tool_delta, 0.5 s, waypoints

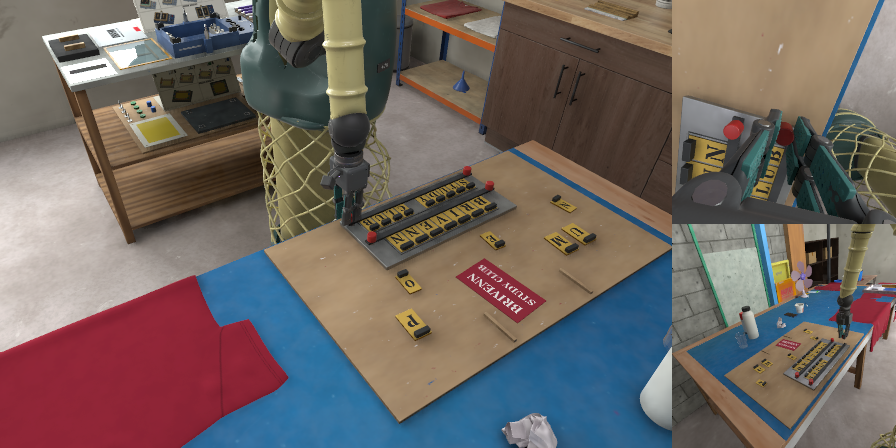R 27 762 966, 0 100 -1, -54 1 84, 18. Base. Camera 845, 0 64 77, 100 0 0

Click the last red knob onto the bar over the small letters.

R489524505499500499482 B500500500
